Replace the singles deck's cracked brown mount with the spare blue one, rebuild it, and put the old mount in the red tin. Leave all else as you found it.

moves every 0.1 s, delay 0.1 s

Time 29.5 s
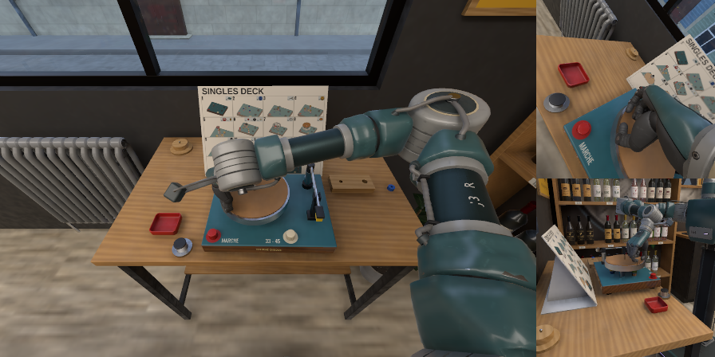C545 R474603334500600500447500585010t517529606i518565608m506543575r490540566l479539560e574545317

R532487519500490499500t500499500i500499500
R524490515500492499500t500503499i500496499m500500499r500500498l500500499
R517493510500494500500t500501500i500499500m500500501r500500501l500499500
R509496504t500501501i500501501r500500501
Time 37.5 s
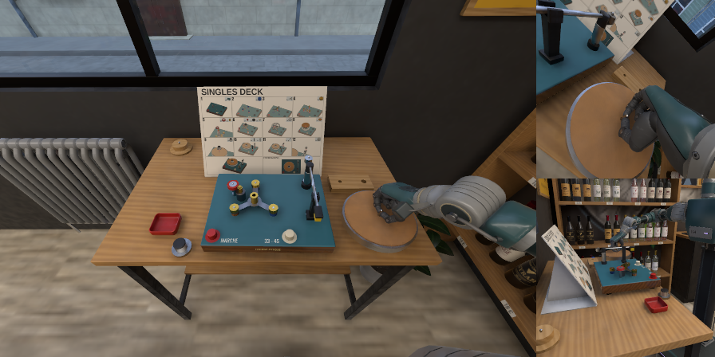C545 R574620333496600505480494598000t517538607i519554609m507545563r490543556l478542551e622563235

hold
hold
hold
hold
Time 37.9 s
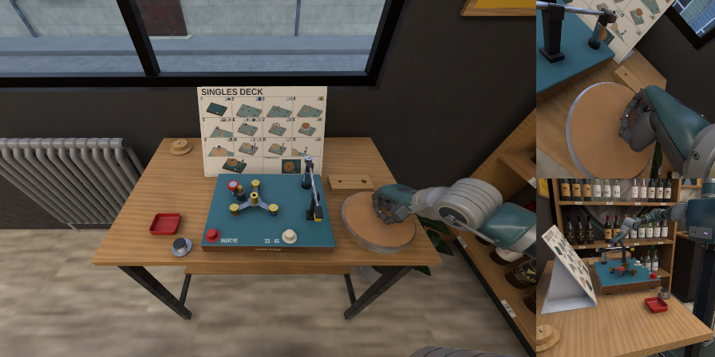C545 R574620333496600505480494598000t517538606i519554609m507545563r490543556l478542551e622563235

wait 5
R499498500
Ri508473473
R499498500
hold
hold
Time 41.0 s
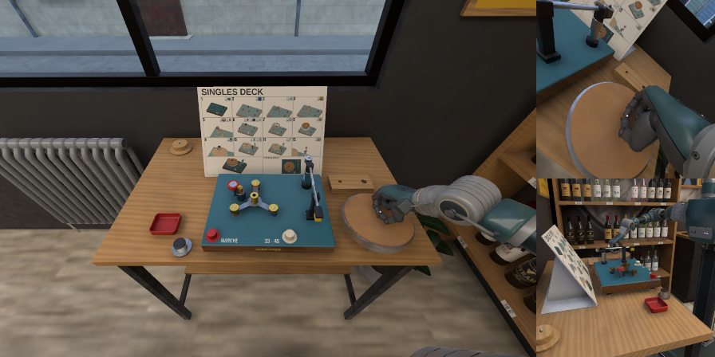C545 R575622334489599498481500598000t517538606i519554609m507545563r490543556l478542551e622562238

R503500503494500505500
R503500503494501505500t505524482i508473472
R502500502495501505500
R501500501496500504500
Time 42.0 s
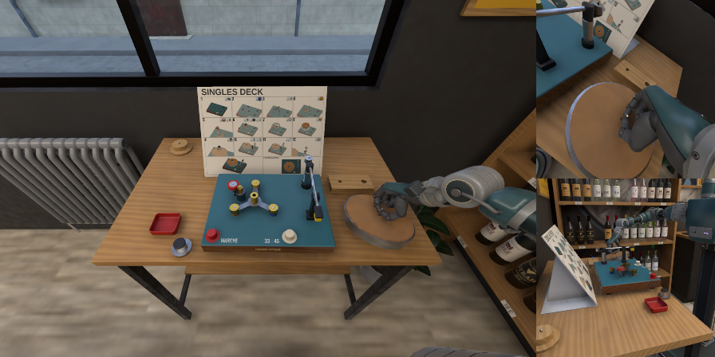C545 R576623336479597488481508598000t518538606i519554609m507545563r490543556l478542551e622561242

Rt500499500i500501500
Rt500498500i500502500
Rt501498500i500502500
Rt500497500i499503500
Rt500493501i499509499m500499504r500499504l501498502
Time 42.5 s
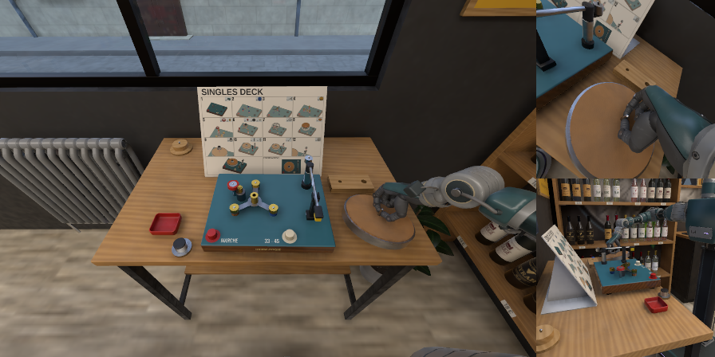C545 R576623335479597488481508598000t518535607i519556609m507545563r490543556l478542551e622561242

Rt500495500i499507499m500498507l500499503
Rt500498500m500498507r500497504l501498505
Rm500500506r500499505l500499504
Rm500501504r500499505
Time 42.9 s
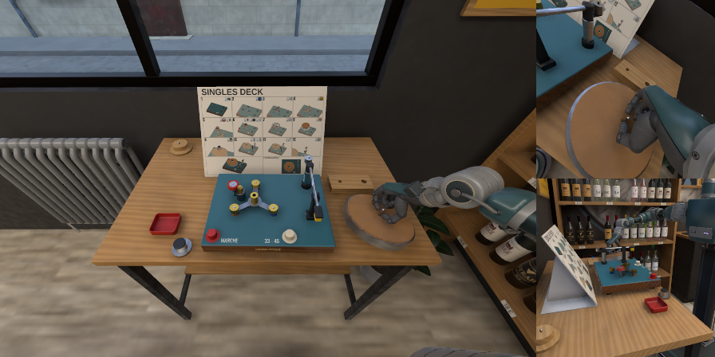C545 R576623335479597488481508598008t517530607i518564608m507542570r490540561l478540555e622561242

Rm500501503r500500504l500500502
hold
Rl501500502
Rr500500501
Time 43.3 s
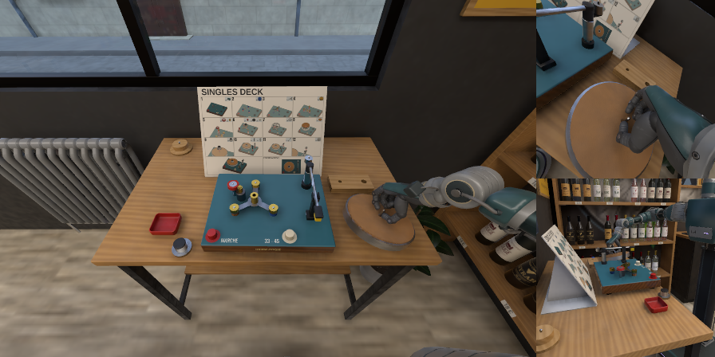C545 R576623335479597488481508598008t517530607i518564608m507543574r490540565l478540558e622561242

hold
Rl500499501
R499496499
R499491499
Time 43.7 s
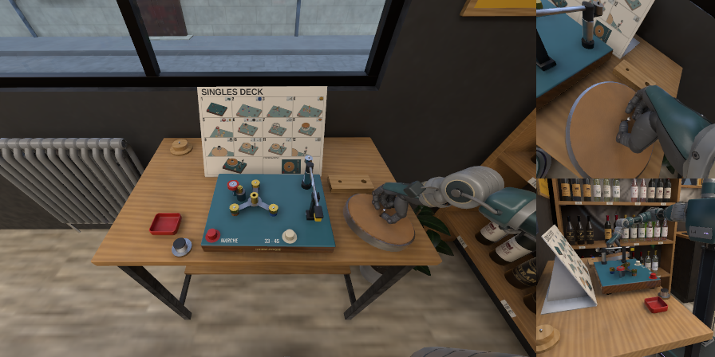C545 R576623335479597488481508598008t517530607i518564608m507543574r490540566l479539560e622561242

R499485500
R499478500
R499474500
R500475499
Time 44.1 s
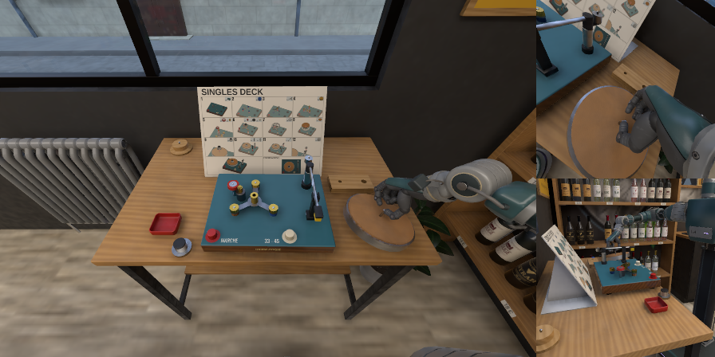C545 R576615336479597488481508598008t517530607i518564608m507543574r490540566l478539560e622561241

R500482499
Re500503499
hold
R499500500
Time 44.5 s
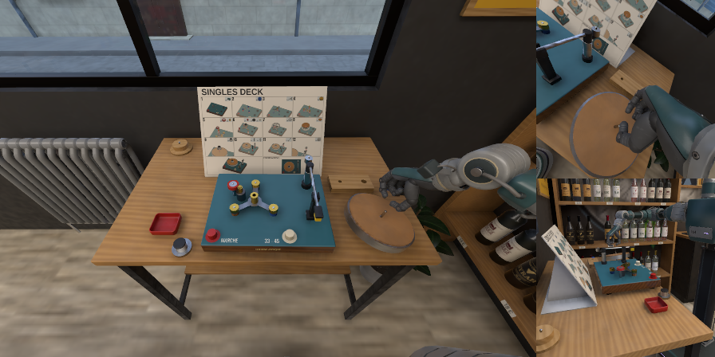C545 R577609335479597488481508598008t517530607i518564608m507543574r490540566l478539560e622562241

hold
hold
Rt500499502i499502503
Rt501491511i498512512
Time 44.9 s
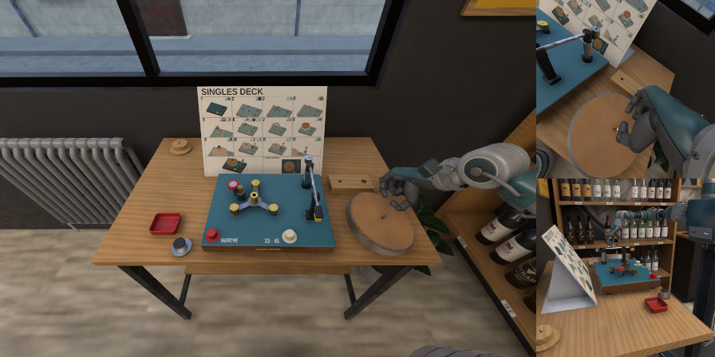C545 R577609336479597488481508598008t517530607i518564608m507543574r490540566l478539560e622561241

Rt500476517i497528516
Rt499467514i499535510
Rt497468505i500524503
Ri501514499
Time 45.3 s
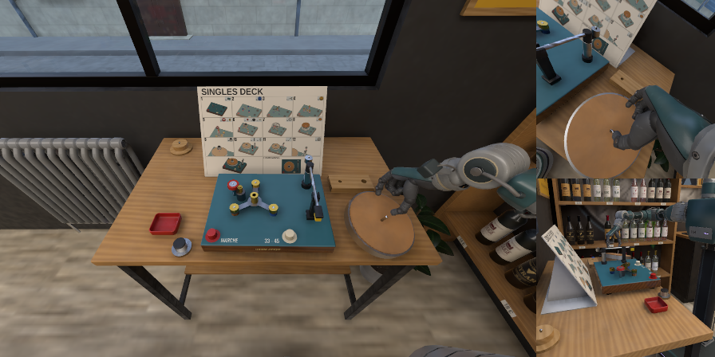C545 R577609336479597488481508598054t517502625i515597625m507544574r490540566l478539560e622561241

R499499499
hold
hold
Rt500499500
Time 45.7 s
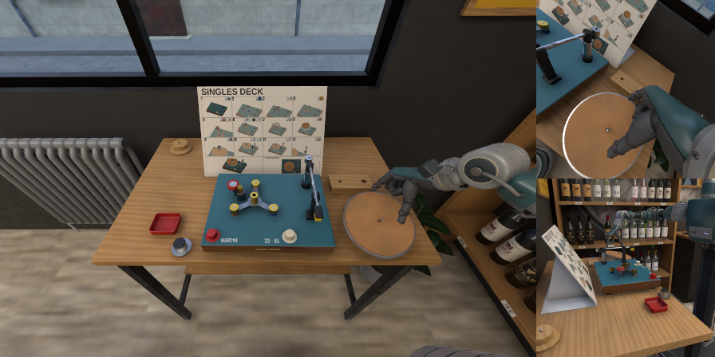C545 R577609336479597488481508598071t515488623i515606624m507544574r490540566l478539560e622561241

hold
hold
R487495499500504499500t500503501i500498501
R474489499501509498500t500508502i500493502
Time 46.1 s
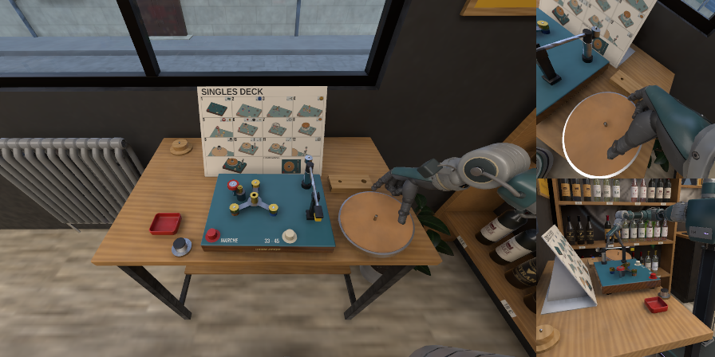C545 R576609336479597488482509598072t515488623i515606624m507544574r490540566l478539560e622561241

R463484499501512497500t500513501i500489501
R456482499501514497500t500512500i500488500
R452481500501516497500t500510499i500492499
R449480500501518497500t500510500i500491500
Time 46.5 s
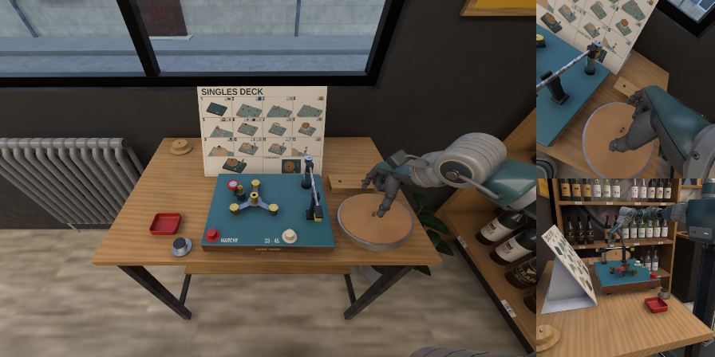C545 R560603335482598493500508600051t515502624i515592625m507544574r490540566l478539560e621558252

R448479499501518497500t500513500i500488500
R448480499501518497500t500513500i500487500
R448485499501518497500t500511500i500488500e469479570
R447490499500518496500t500501500i500499500e459475573
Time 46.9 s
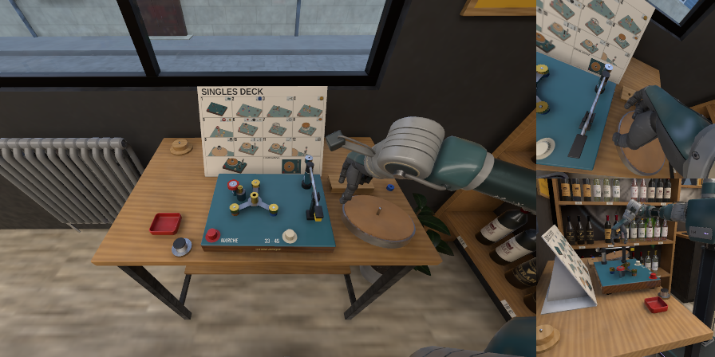C545 R539595335485599499527506596029t515516624i515578625m507544574r490540566l478539560e612552280

R447493499500518496500t501511498i501487498m500500499r500500499l501501499e449475570
R446497499500518496500t500499500i500498500m500500501r500501500l501500500
R447503499499518497500t500503500i500497500r500500501e434478555
R447509498499518497500t500512498i501489498m499500500r500500499l500500499e429473545
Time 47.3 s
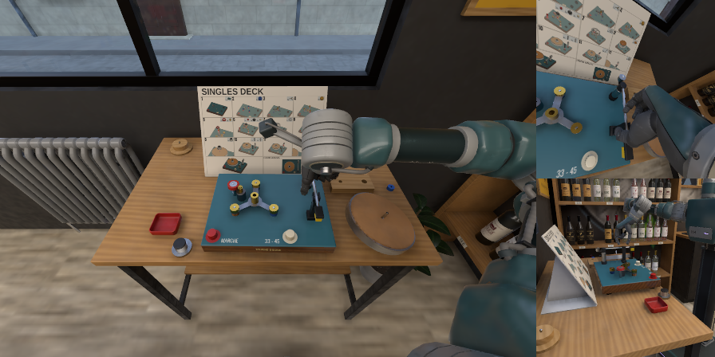C545 R517593335490600502551503586020t516522624i516570625m507543574r490540566l479539559e587541308

R448512499499517497500t503531491i504471490m500500497r500500497l500500497e425469534
R448515499499517497500t500501500i499500500m499500500r500500499l500501500e422469524
R448517499499518497500t499488503i498514504m500500501r500500501l500500501e422474516
R449517499499518497500r500500502e423482509
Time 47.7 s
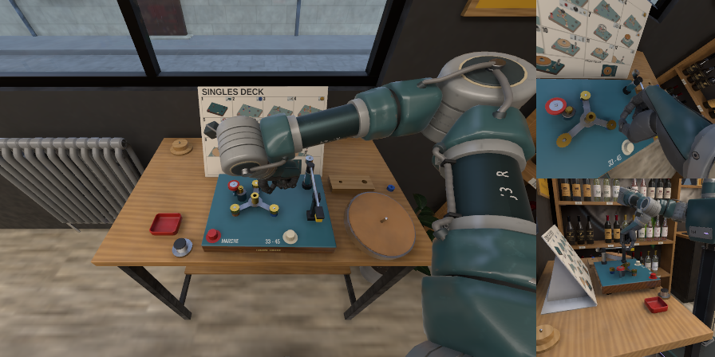C545 R495599335496600501572502569001t516535622i517558623m506543573r490540565l479539558e554529319

R453515499499516497500i499507501e431490503
R460514499499513498500e444499500
R474515499499508499500t500499500e465507501
R488516499500504500500
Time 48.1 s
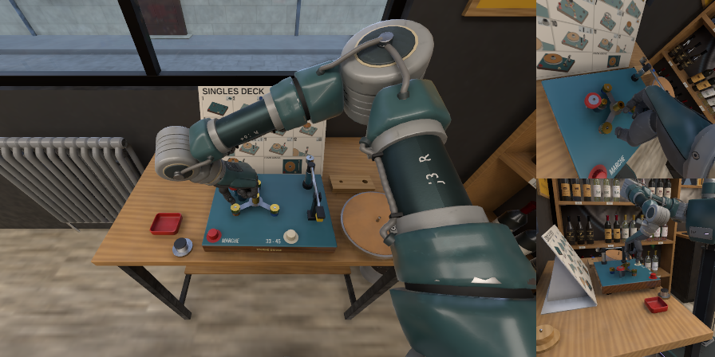C545 R477606335500600500586500552018t515523624i516570625m506543574r490540566l479539559e530527320

R496511499
hold
R499500499500500500500
hold
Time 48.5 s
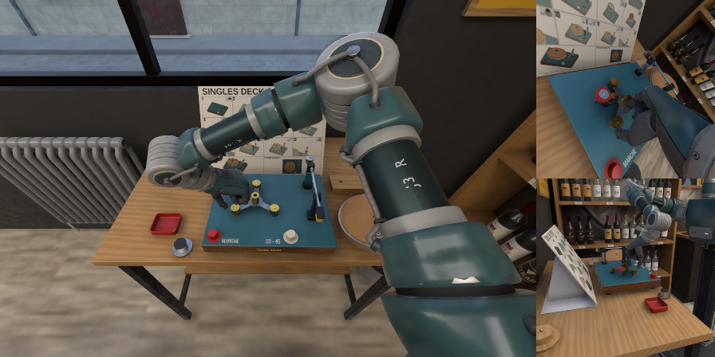C545 R475610335500600500587500550019t515523624i516571625m506543574r490540566l479539559e528529320

hold
hold
hold
hold
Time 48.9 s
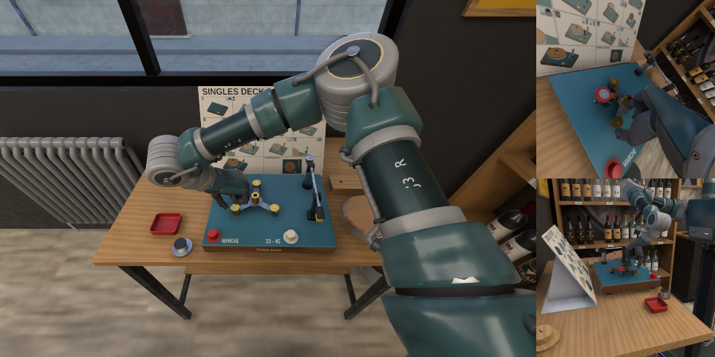C545 R475610335500600500587500550019t515523624i516571625m506543574r490540566l479539559e528529320

hold
hold
hold
hold
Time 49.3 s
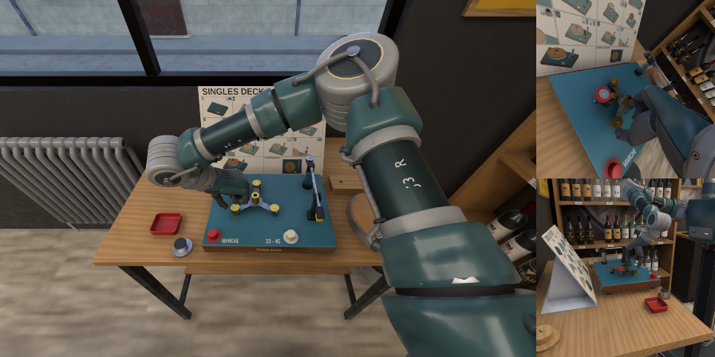C545 R475610335500600500587500550019t515523624i516571625m506543574r490540566l479539559e528529320

hold
hold
hold
hold
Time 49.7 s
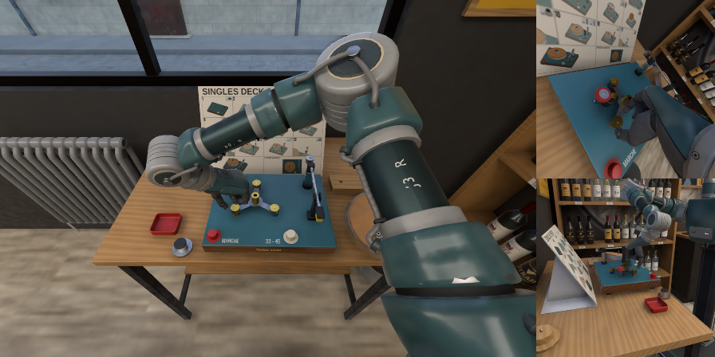C545 R475610335500600500587500550019t515523624i516571625m506543574r490540566l479539559e528529320

hold
R500504498
R500509497
R500510497
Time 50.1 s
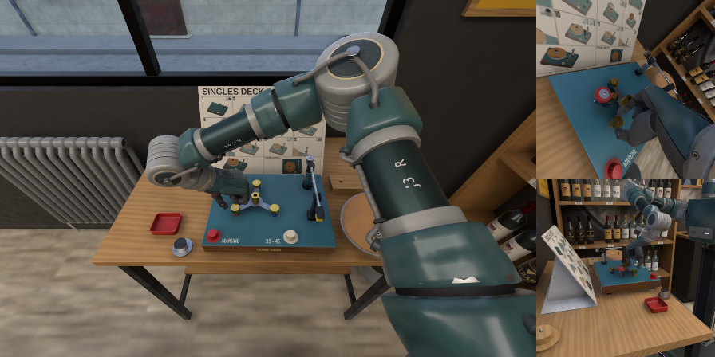C545 R476611335500600500587500550019t515523624i516571625m506543574r490540566l479539559e528530321

R499508498
R499505498
hold
hold
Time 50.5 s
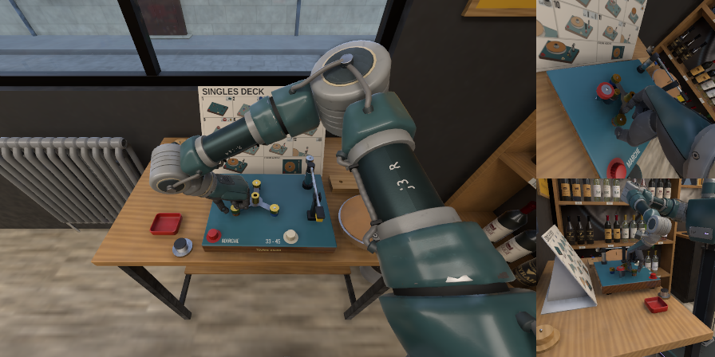C545 R475614334500600500587500550019t515523624i516571625m506543574r490540566l479539559e527532321

hold
hold
hold
hold
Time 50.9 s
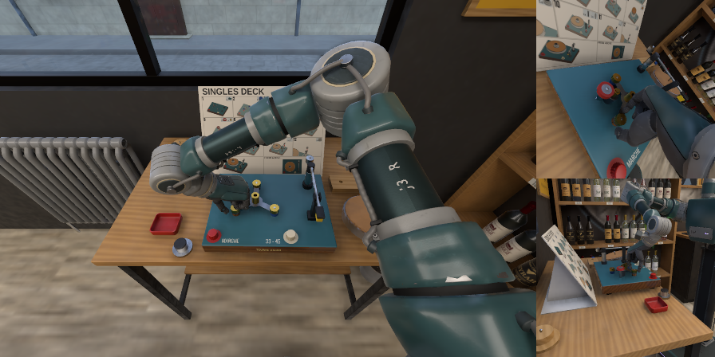C545 R476614334500600500587500550019t515523624i516571625m506543574r490540566l479539559e527532321

R500501499
R500502499
R500502499
R499502499
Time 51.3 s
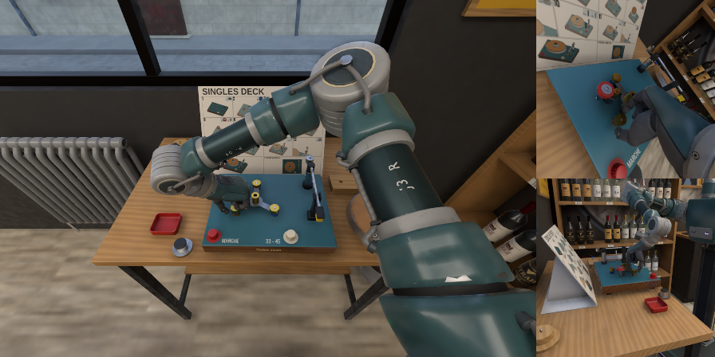C545 R476615334500600500587500550019t515523624i516571625m506543574r490540566l479539559e528532321

R499502499
R499502499
R499502499
R499500499
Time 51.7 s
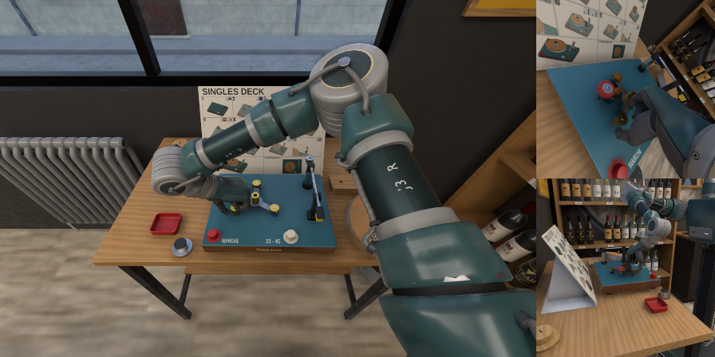C545 R476615334500600500587500550019t515523624i515570625m506543574r490540566l479539559e527533321

hold
Ri499500500
hold
hold
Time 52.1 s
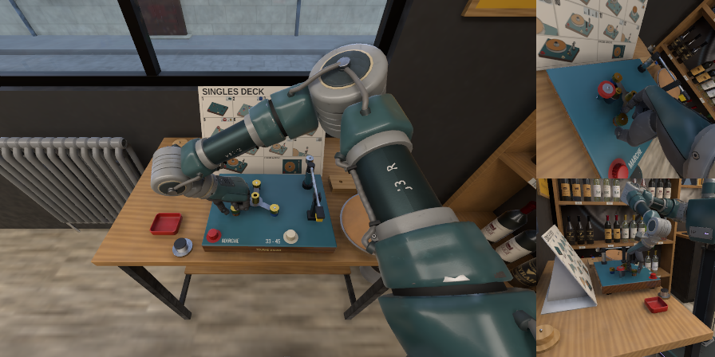C545 R475615334500600500587500550019t515523624i515571625m506543574r490540566l479539559e527533321

hold
Ri500501501
hold
hold
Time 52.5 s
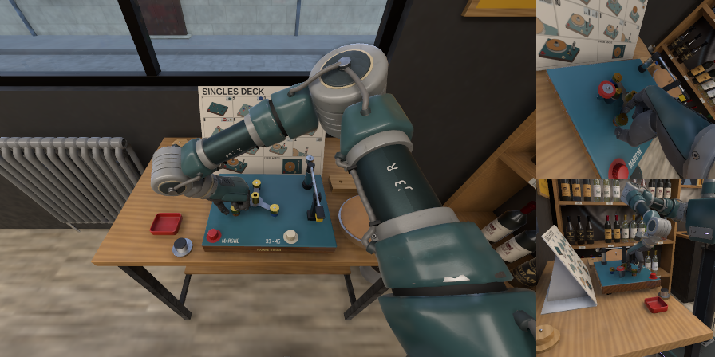C545 R475615334500600500587500550019t515523624i515571626m506543574r490540566l479539559e527533321

R500500499
Rt500503500i500495500
Rt500505500i500493500
Rt500505500
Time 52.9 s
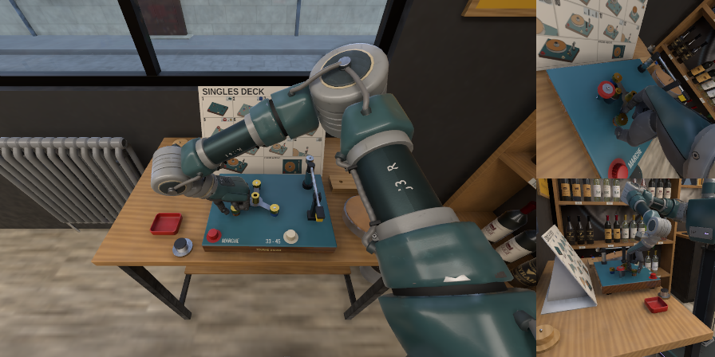C545 R476615334500600500587500550017t515525624i515569626m506543574r490540566l479539559e527533321

Rt500505500i500495499
Rt500504499i501492498
Rt501511497i502485496m500500498r500500498l500500498
R499500498500495500500t501517494i503479493m500500497r500500497l501500497
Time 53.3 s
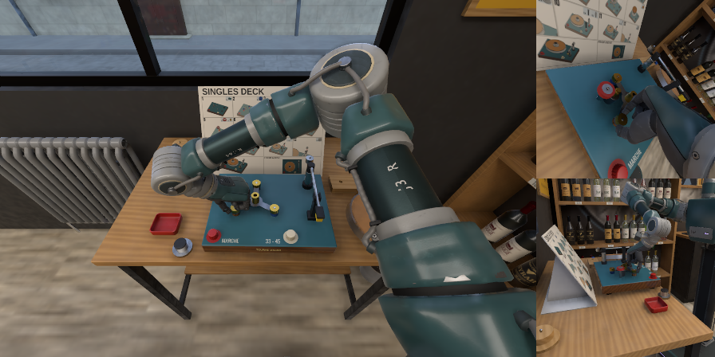C545 R476615334500600500587500550011t515528624i515565626m506543574r490540566l479539559e527533321

R499500498500479500500m500500497r500500497
R499500499500462501500t501517495m500500497r500500497l501501497
R499500499499454501500t500516495m500500497r500500497
R499500499499452500500m500500497r500500497l500500498
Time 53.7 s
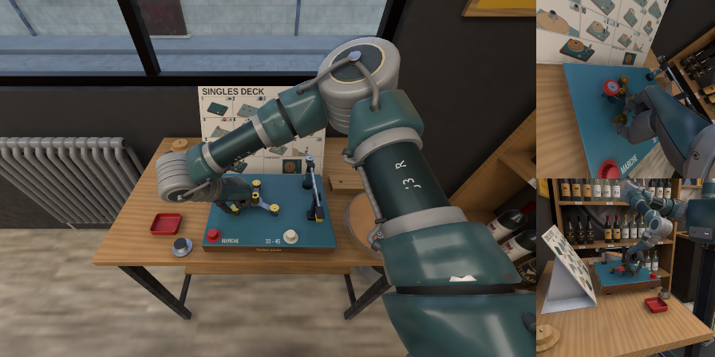C545 R476615334500600500562500578009t517530624i515564626m506544570r490540562l479540555e535529321

R498500499500453500500t499515496m500500497r500500497l500500498
R499499499500453500500t499514496i503481494m500500497l500500498e539493495
R499499498500453500500i503482494m500500497r500501497l500501498
R499500498500453501500t500513496i503483495m500500497
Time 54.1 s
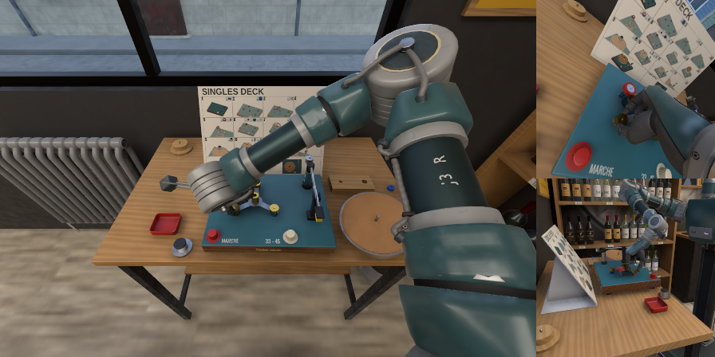C545 R475615335500600500497500600009t515529624i515564626m506544566r490540559l479540553e550526319

R499500498499453501500t500512497i502484495l500501499e549511492
R499500498500457501500t501511497i503485496m500501498r499501499l500501499
R499500498500474501500
R499499498500491500500t501510497i502486496r500501499
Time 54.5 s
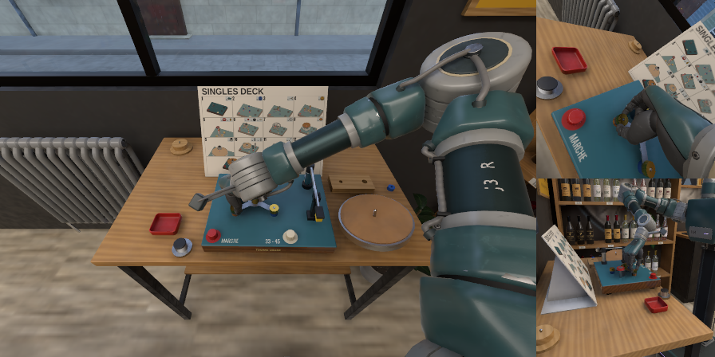C545 R475615335500600500438499579010t515529624i515564626m507544563r490541557l478541551e565529316

Rt500509498i501487496r500502499
R499500498t500508498i501488497
Rt501507498i502489497
hold
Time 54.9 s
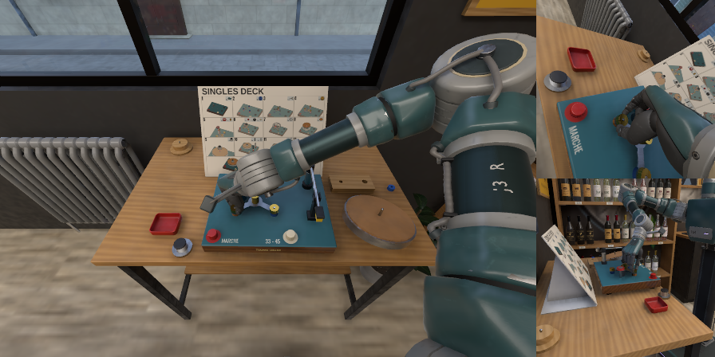C545 R475615335500600500436499576011t515529624i515564626m507545563r490543556l478542551e566529316

Ri502490497
Rt501505499i501492498
R499500498499505500500t500502500i500497500
R499500498499513500500t500499500i500501500
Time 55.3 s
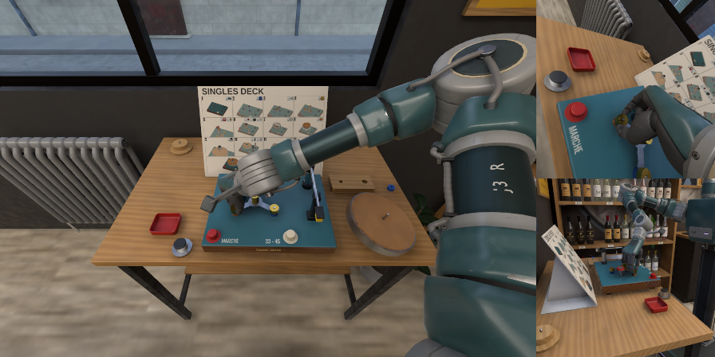C545 R475615335500600500436499577011t515528624i515564626m507545563r490543556l478542551e565529316

R499500498500529500500t500499500i500501500
R500501498500544499500t500498500i500501500
R499500499500552499500t500497500i500501500
R499499499501554499500t500495500i500505499m500500502r500499501l500499501e451503510
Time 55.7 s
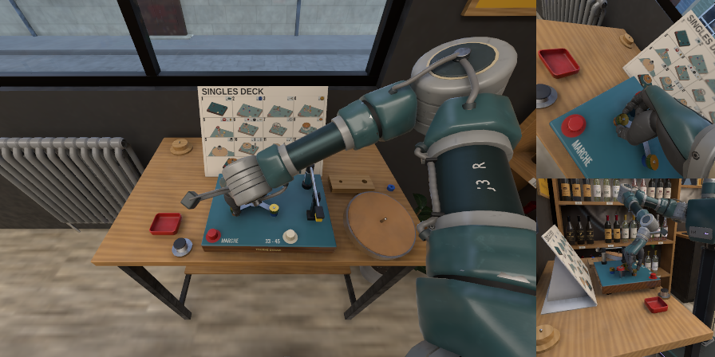C545 R475615334499600499478501597014t515527624i515568626m507545563r490543556l478542551e553531320

R500499499501553499500t500497500r500499502l500500503
R500500498501553499500i500503499m500498507r500498506l500499503
R500500498500554499500i500499500m500498508r500499504l501498506e460512504
R499500498500554499500m500499507r500499507
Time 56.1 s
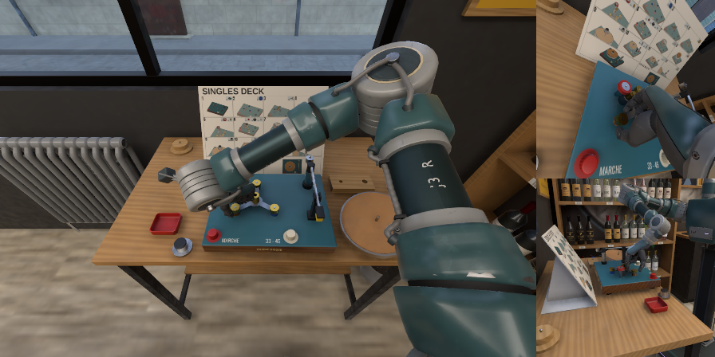C545 R476615334499600500552501585019t514523624i515572625m507543568r490541560l478541554e536534322

R499499499501553499500m500500502r500499505l500500503
R499500499500553499500m500501502r500499503l500500502
R499500498500552499500r500500501e480508499
R499500498500552500500r500500501e484502498
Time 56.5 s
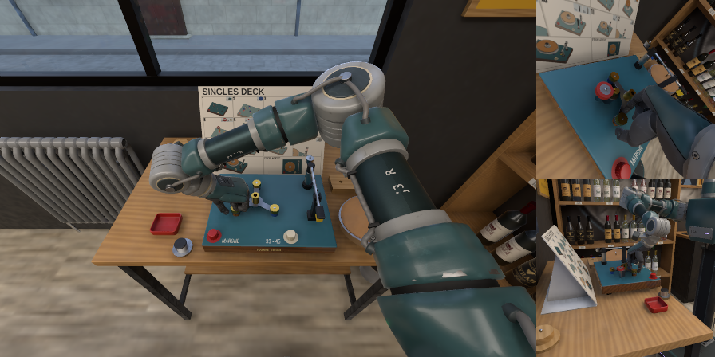C545 R475615334499600500597501524018t514523624i515570626m507543573r490540565l478539559e526539323

R499499499501552500500m500500501
R499499499500552500500
R500500499500551500500
R500501500500551500500
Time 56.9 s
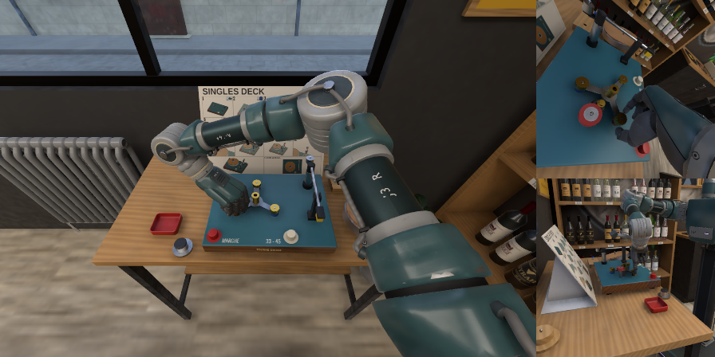C545 R475615334500600500586500450018t514523624i515570626m507543574r490540566l478539559e526543323

R499500500501552500500e519507503
R499500499500552500500
R500500499500551500500
R501500500501551501500
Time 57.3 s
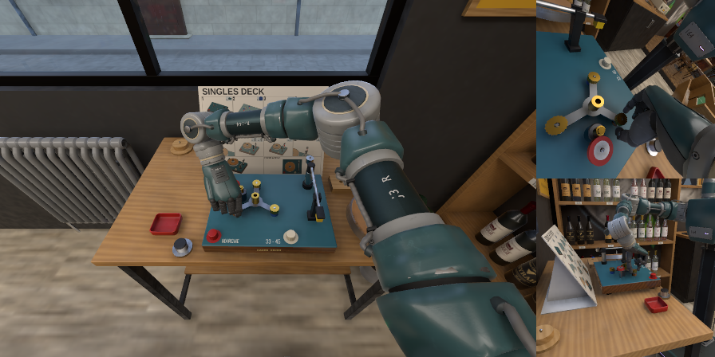C545 R475615334500600500527499404018t514523624i515570626m507543574r490540566l478539559e536546324

R500500500501552501500
R500499499501549501500
R500499499500530500500
R499499499500511500500
